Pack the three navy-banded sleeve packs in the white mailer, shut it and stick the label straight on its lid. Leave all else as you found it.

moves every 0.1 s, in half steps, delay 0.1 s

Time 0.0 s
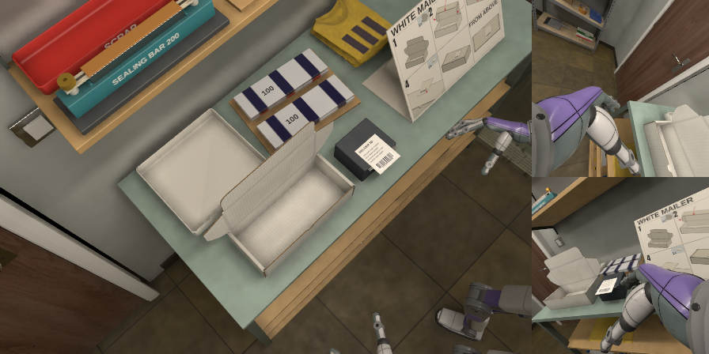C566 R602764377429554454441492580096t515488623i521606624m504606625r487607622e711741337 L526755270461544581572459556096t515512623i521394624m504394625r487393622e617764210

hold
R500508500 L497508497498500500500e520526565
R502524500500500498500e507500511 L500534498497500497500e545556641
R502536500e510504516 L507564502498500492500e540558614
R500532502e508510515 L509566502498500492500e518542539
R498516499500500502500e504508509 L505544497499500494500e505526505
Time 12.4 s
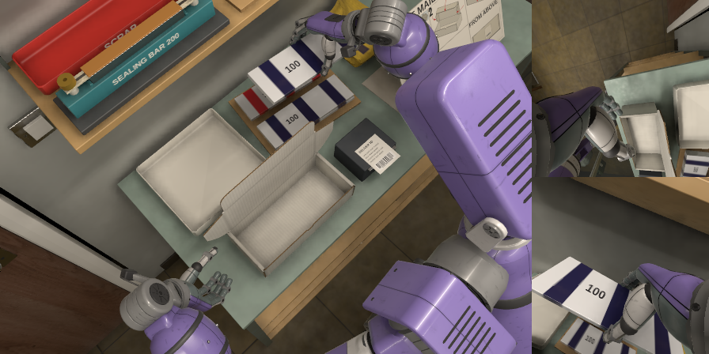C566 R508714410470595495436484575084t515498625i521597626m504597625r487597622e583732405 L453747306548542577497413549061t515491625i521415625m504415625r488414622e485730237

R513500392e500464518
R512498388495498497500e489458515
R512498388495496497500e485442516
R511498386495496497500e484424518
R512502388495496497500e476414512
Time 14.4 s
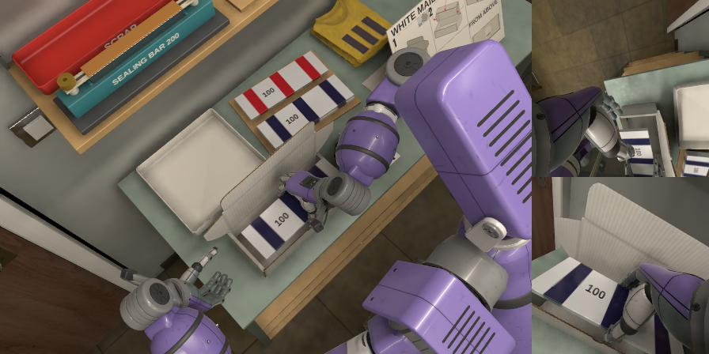C566 R497769347490599491431499572084t515498625i521597626m504597625r487597622e559713397 L453747306548542577497413549061t515491625i521415625m504415625r488414622e484731237

R499510502500500498500
R499506502
hold
hold
hold
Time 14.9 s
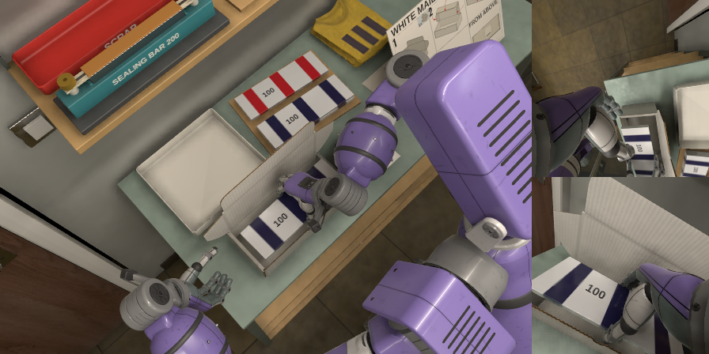C566 R497770347491599491431500572084t515498625i521597626m504597625r487597622e559714397 L453747306548542577497413549061t515491625i521415625m504415625r488414622e484731237

R497514505
R492528508500502500500
R492540508
R495544503
R498550500e502522491
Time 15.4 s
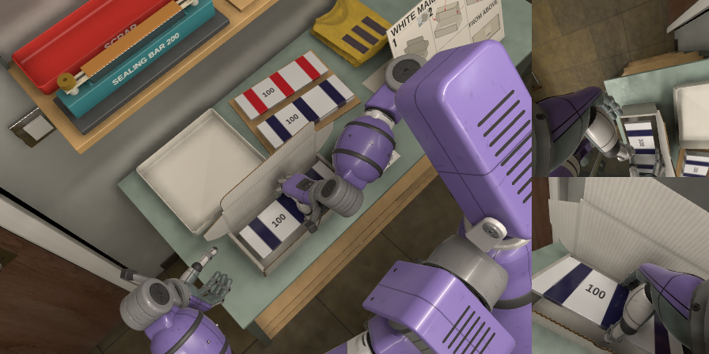C566 R495778348491599491432500573084t515498625i521597626m504597625r487597622e560718396 L453747306548542577497413549061t515491625i521415625m504415625r488414622e484731237

R500546502e500520492
R500542500e502520493
R500538500e502520493
R500532500
R500530502
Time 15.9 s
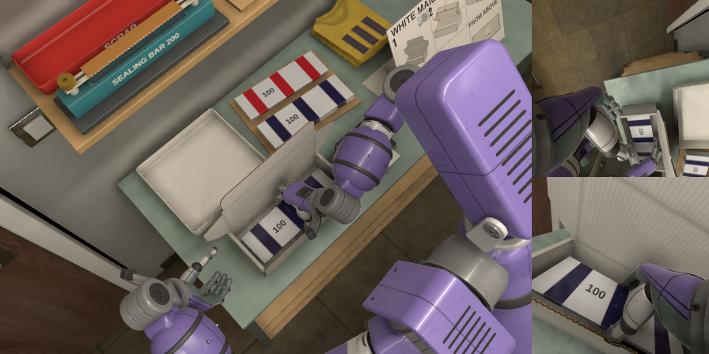C566 R495790348491599491432500573084t515498625i521597626m504597625r487597622e560724394 L453747306548542577497413549061t515491625i521415625m504415625r488414622e485730237

R500526500
R500522500
R502512500t500531500i499481501m501489500r500495500
hold
R500500500
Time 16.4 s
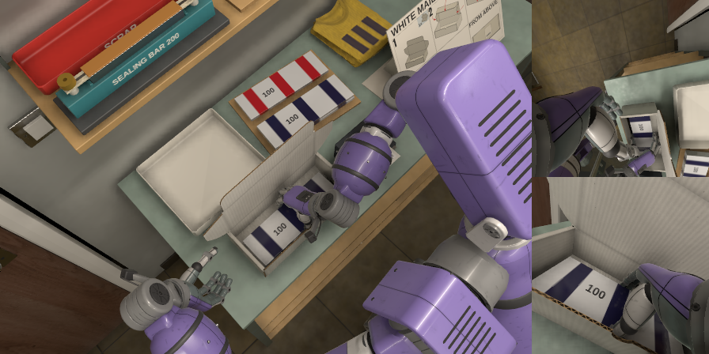C566 R495794349491599491432500573084t515497625i521596626m504597625r487597622e561727393 L453747306548542577497413549061t515491625i521415625m504415625r488414622e485730237

hold
R500502500t500524501i500487501m500493500
Rt500508501i500496501m500498500r500499500
Rt500499500i500501500m500501500r500501500
Ri500501500m500502500r500502500
Rt500499500i500501500
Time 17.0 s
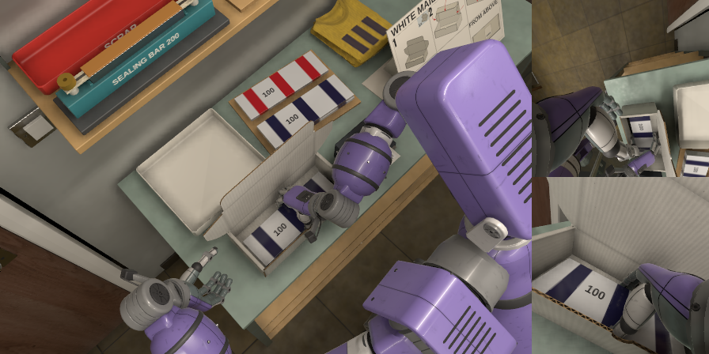C566 R495794349490599491432500573087t515496624i521598625m504597625r487598621e561727393 L453747306548542577497413549061t515491625i521415625m504415625r488414622e485730237

Rr500501500
R500498500m500502500
R500484500
R500464500
R500446500t500498500m500501500e492468510
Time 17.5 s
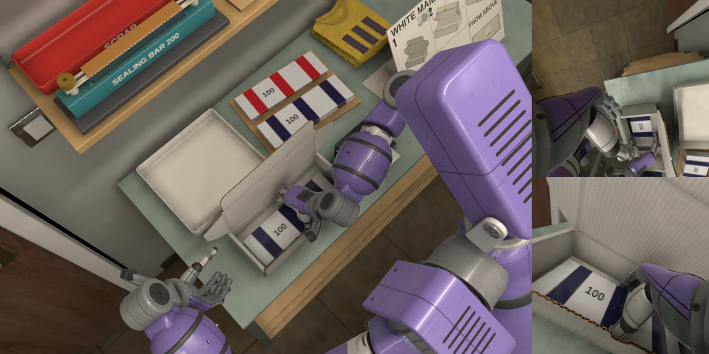C566 R495791348490599491432500573088t515496625i521599625m504599625r487599621e561725394 L453747306548542577497413549061t515491625i521415625m504415625r488414622e485730237

R500440500e492462510
R501432498500500500500e497462511
R505426495497500505500e501464514
R512414489492500510500m500499500e509464520
R519406487489500515500r500501500e516466525
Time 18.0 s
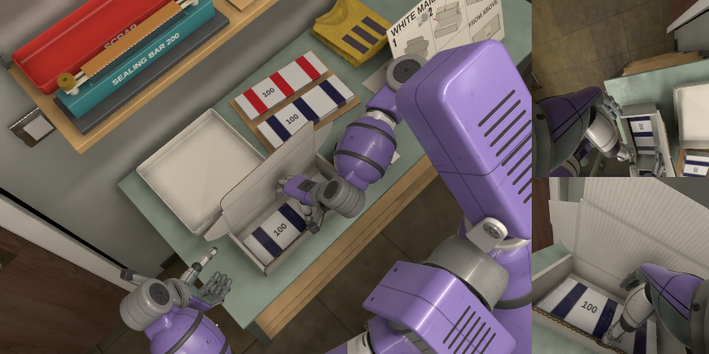C566 R496772347487598489432499573090t515494625i521599625m504600625r487599621e561715398 L453747306548542577497413549061t515491625i521415625m504415625r488414622e484731237

R526398489488500517500e521462528
R530400495490500517500i500501500e526464529
R532400507491500514500e532460531
R535402518493500514500e541456535
R540404527493498512500e550456537
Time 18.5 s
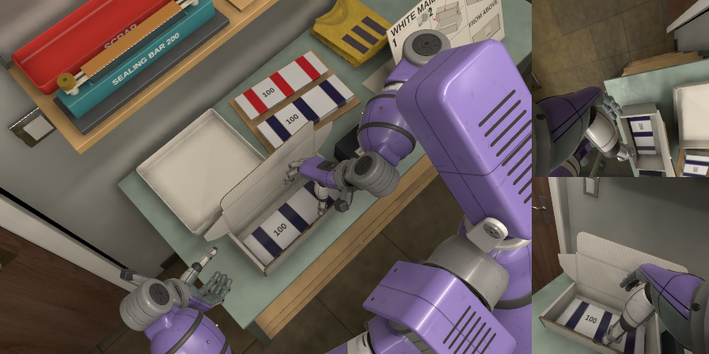C566 R504744347471594480432495573090t515494625i521600625m504599625r487600621e569705406 L453747306548542577497413549061t515491625i521415625m504415625r488414622e485730237

R537406532495498512500e557458538
R534412545497500511500e566462535
R529418561497500511500e585466537
R519442578498500509500e595480535
R509456595500502508500
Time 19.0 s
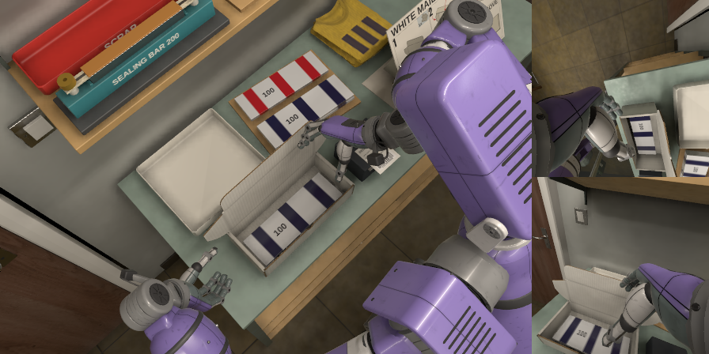C566 R512722361462589477432490573090t515494625i521600625m504599625r487600621e589696416 L453747306548542577497413549061t515491625i521415625m504415625r488414622e485730237

R498476603
R491490607501502504500
R487498608503504503500
R487500608503504503500
R489500608503502503500e552504502
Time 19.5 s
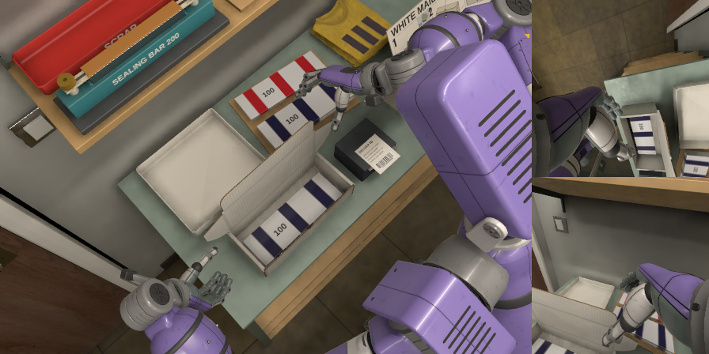C566 R510719389459588479435487575090t515494625i521600625m504599625r487600621e609699420 L453747306548542577497413549061t515491625i521415625m504415625r488414622e484731237

R489502608503502503500
R489504606503504503500
R488510604504504501500
R488530595503506495500
R490552585504506491500
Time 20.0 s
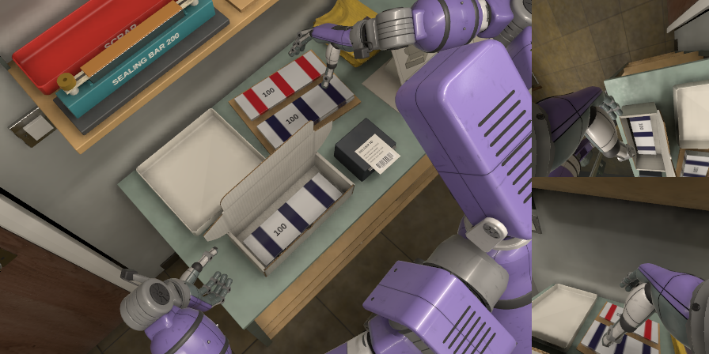C566 R506722417458589482436486576090t515494625i521600625m504599625r487600621e615701420 L453747306548542577497413549061t515491625i521415625m504415625r488414622e484731237

R491578558503506485500e484516500
R495594532502508481500e477518499
R497602515501508477500e473522498
R499606504502508475500
R498604500505506478500
